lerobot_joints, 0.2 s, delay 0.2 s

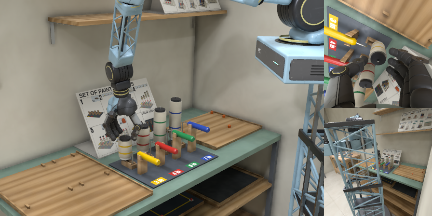R joints -7 69 -30 101 54 23 -35, 649 -222 143, -5 -15 -99, 93 -38 1, 55, tips 0 -40 176, 30 37 178, 0 38 178, -30 37 178. Torso joints 886. Base. Camera 507 1262 750, 0 -95 -32, -100 0 1
{"j1.pos": -6.9, "j2.pos": 69.3, "j3.pos": -29.8, "j4.pos": 101.4, "j5.pos": 53.7, "j6.pos": 23.4, "j7.pos": -34.7, "grip.pos": 36, "thumb_x.pos": 0.0, "thumb_y.pos": -40.0, "thumb_z.pos": 176.2, "index_x.pos": 30.3, "index_y.pos": 37.3, "index_z.pos": 177.9, "middle_x.pos": 0.0, "middle_y.pos": 38.0, "middle_z.pos": 178.0, "ring_x.pos": -30.3, "ring_y.pos": 37.1, "ring_z.pos": 177.9, "t1.pos": 885.7, "forward.pos": 0.0, "left.pos": 0.0, "turn_left.pos": 0.0}

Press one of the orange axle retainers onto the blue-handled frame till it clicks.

{"j1.pos": -6.1, "j2.pos": 65.7, "j3.pos": -30.5, "j4.pos": 104.4, "j5.pos": 52.3, "j6.pos": 23.6, "j7.pos": -36.0, "grip.pos": 36, "thumb_x.pos": 0.0, "thumb_y.pos": -40.4, "thumb_z.pos": 176.2, "index_x.pos": 30.3, "index_y.pos": 37.0, "index_z.pos": 177.8, "middle_x.pos": 0.0, "middle_y.pos": 37.6, "middle_z.pos": 178.0, "ring_x.pos": -30.3, "ring_y.pos": 36.9, "ring_z.pos": 177.8, "t1.pos": 885.6, "forward.pos": 0.1, "left.pos": 0.0, "turn_left.pos": 0.0}
